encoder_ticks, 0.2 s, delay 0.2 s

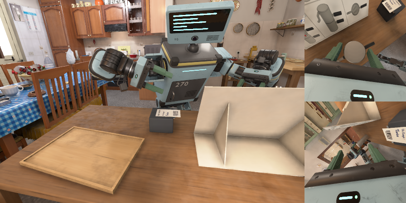R joints 137 81 -89 99 -31 65 57, 508 -328 246, 28 87 -41, -54 -21 -81, 76. L joints 94 39 -39 118 -94 86 -3, 492 99 153, 20 -64 -74, -95 -32 1, 76. Torso joints 320. Base. Camera 1019 -518 389, -90 24 -37, 28 96 -3
3603,2966,1036,3172,1691,2788,2699,76,3116,2489,1607,3396,983,3027,2012,76,320,0,0,2048

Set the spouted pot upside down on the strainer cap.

3603,2966,1036,3172,1691,2788,2700,76,3183,2500,1646,3378,1056,3081,2029,76,321,0,0,2048
